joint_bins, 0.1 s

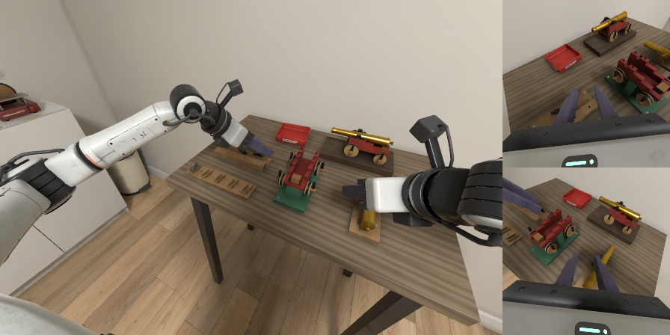R joints 92 42 -87 126 -129 72 67, 519 -71 76, 67 26 -69, 38 -92 2, 40. L joints 61 51 -51 101 -110 61 7, 618 182 62, 60 -44 -67, -59 -81 1, 40. Torso joints 207. Base. Head 22 39. Camera 149 32 388, 72 29 -63, 37 -93 0

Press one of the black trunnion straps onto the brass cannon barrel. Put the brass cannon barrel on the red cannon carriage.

128 123 127 129 123 141 144 79 129 124 126 129 113 134 147 79 128 128 128 128 128 128
